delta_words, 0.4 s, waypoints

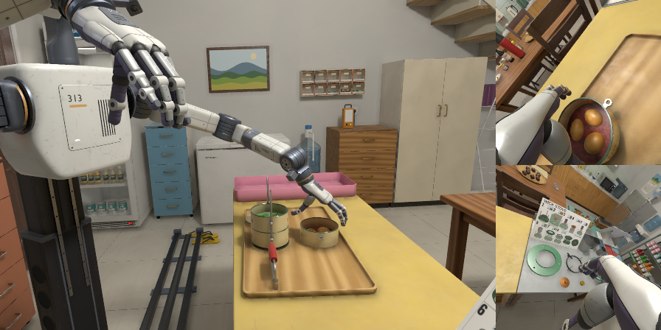R -137 26 419, 0 100 0, 90 0 -44, 96, tips 15 -12 123, 21 106 124, 4 106 125, -13 107 122, -28 104 102. L 216 428 968, -10 99 4, -93 -11 34, 96, tips 15 36 107, 21 -129 108, 4 -130 109, -12 -130 105, -30 -122 87. Base. Camera 503, -1 23 97, 100 4 0

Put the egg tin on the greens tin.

R right 0 L down 25 near 1t500495506i500508507m500509508r500509508l501510510
